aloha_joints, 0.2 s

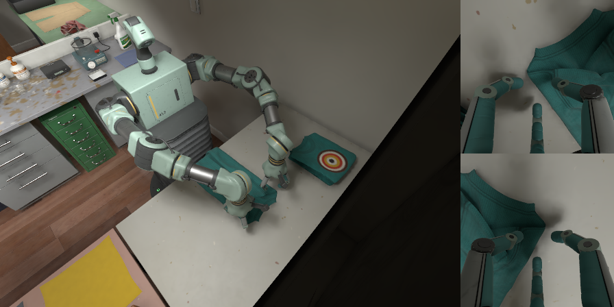R joints 103 6 -125 46 -79 88 -85, 654 -88 45, 0 7 -100, 1 -100 -7, 53, tips 0 -35 147, 30 17 146, -30 17 147. L joints 104 8 -125 52 -80 86 -81, 642 96 46, 0 -6 -100, 0 -100 6, 53, tips 0 35 147, 30 -17 146, -30 -17 147. Torso joints 245. Base. Camera 932 -343 901, -48 39 -78, 68 73 -6
[1.819, 0.147, -2.176, 0.909, -1.399, 1.503, -1.410, 0.38, 0.000, 0.035, 0.147, 0.030, -0.017, 0.146, -0.030, -0.017, 0.147, 1.791, 0.103, -2.176, 0.800, -1.385, 1.534, -1.485, 0.38, 0.000, -0.035, 0.147, 0.030, 0.017, 0.146, -0.030, 0.017, 0.147, 0.245, 0.000, 0.000, 0.000]

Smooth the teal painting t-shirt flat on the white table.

[1.816, 0.147, -2.176, 0.911, -1.400, 1.500, -1.407, 0.38, 0.000, 0.035, 0.147, 0.030, -0.017, 0.146, -0.029, -0.017, 0.146, 1.790, 0.106, -2.175, 0.808, -1.386, 1.528, -1.479, 0.38, 0.000, -0.034, 0.147, 0.030, 0.017, 0.146, -0.030, 0.017, 0.146, 0.245, 0.000, 0.000, 0.000]
